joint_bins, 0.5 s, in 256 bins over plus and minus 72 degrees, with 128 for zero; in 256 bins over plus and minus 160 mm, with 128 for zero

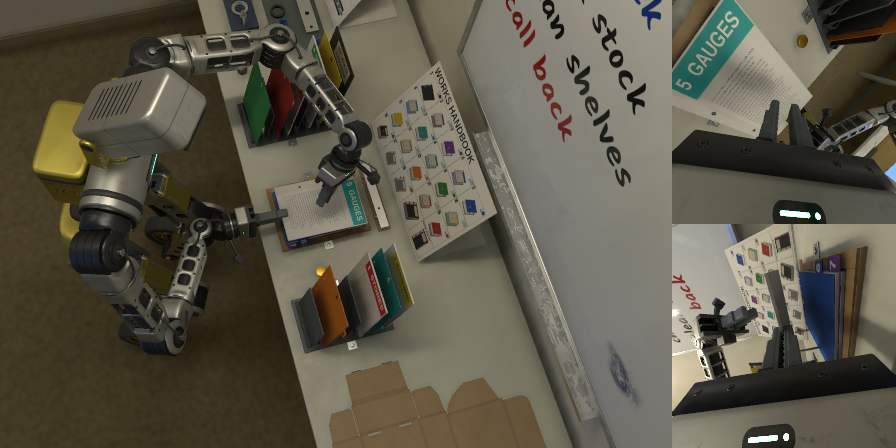R joints 24 23 -91 104 -67 -63 9, 378 45 81, 91 41 -5, -4 -2 -100, 3. L joints 76 31 -82 77 107 -79 10, 474 75 150, -24 -44 -86, -46 -73 50, 15. Torso joints 397. Base. Camera 501 -643 1916, 1 35 -94, 99 15 6

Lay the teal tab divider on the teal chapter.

127 123 125 117 123 127 136 0 135 118 141 117 124 138 107 34 128 128 128 128
